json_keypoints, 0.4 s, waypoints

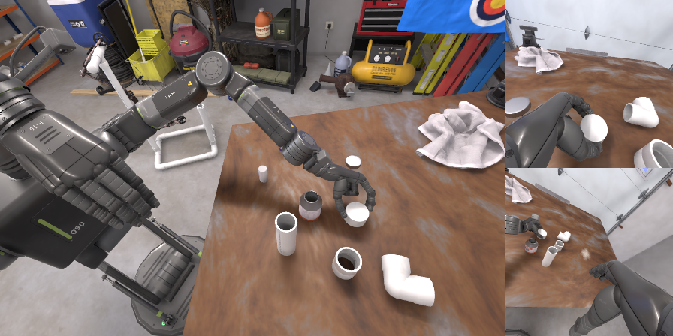R 368 46 1315, 0 0 -100, 100 0 0, 96, tips 15 -12 123, 21 106 124, 4 106 125, -13 107 122, -28 104 102. L 694 357 1005, 50 -50 -71, -71 -70 0, 51, tips 15 -11 124, 23 -77 125, 7 -76 125, -10 -40 60, -21 -40 54. Camera 666 -14 1590, -39 50 -77, 86 49 -12
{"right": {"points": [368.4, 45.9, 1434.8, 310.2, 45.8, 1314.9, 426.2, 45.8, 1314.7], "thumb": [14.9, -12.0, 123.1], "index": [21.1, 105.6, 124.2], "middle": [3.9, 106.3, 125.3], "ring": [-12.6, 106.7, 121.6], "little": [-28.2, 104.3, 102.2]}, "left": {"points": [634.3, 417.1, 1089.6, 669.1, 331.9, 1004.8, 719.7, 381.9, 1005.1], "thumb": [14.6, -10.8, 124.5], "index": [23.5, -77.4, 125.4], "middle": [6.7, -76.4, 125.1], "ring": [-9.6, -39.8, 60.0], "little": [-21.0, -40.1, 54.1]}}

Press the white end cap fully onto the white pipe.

{"right": {"points": [367.4, 45.6, 1435.0, 309.4, 45.6, 1315.0, 425.4, 45.6, 1315.0]}, "left": {"points": [598.9, 377.3, 1171.5, 637.2, 297.6, 1085.7, 679.5, 334.6, 1088.7], "thumb": [15.2, -23.1, 123.5], "index": [22.8, -70.4, 124.6], "middle": [6.6, -70.3, 123.5], "ring": [-9.6, -40.8, 57.0], "little": [-21.0, -40.1, 52.1]}}
